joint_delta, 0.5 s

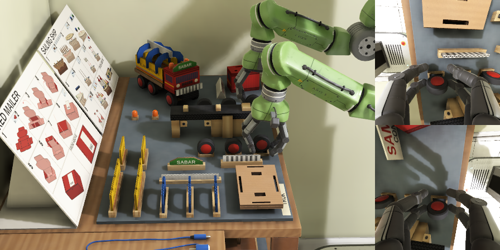R joints -4 -21 32 104 55 -134 -125, 414 -148 44, 14 11 -98, -99 0 -14, 35, tips 18 -26 146, 18 25 146, -18 29 147, -18 -29 147. L joints -6 -1 -6 125 129 143 -49, 415 143 43, 14 -10 -99, 99 0 14, 35, tips 18 26 147, 18 -26 147, -18 -29 147, -18 29 147. Torso joints 748. Base. Camera 577 1554 833, 2 -89 -46, -100 -1 -3

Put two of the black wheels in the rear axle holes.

R476607561376548430578500t500500500i500500500m500491498r500509498 L478617541395395626421501t500501500i500499500m500509498r500491498 B500500500
